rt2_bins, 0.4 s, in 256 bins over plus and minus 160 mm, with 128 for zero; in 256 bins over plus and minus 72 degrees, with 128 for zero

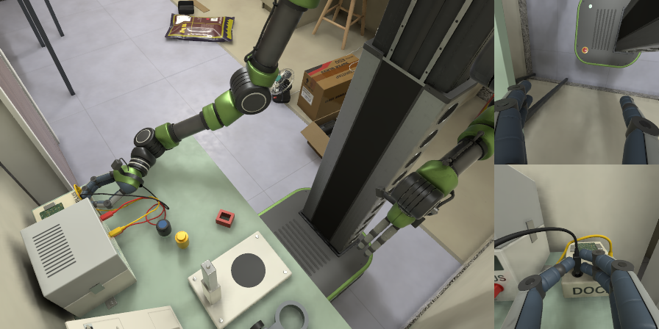R 677 -323 62, 99 -2 -11, -1 -100 5, 6, tips 0 -11 145, 12 12 147, -12 12 147. L 93 220 72, 20 0 -98, -98 0 -20, 126, tips 0 75 145, 12 -74 147, -12 -74 147. Base. Camera 624 283 873, -38 -46 -81, -81 59 4

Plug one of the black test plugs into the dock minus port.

0 128 128 121 128 128 128 255 128 132 125 128 125 127 128 124 126 128 128 128 128 128 128 0 128 128 128 128 128 128 128 128 128 128 128 128
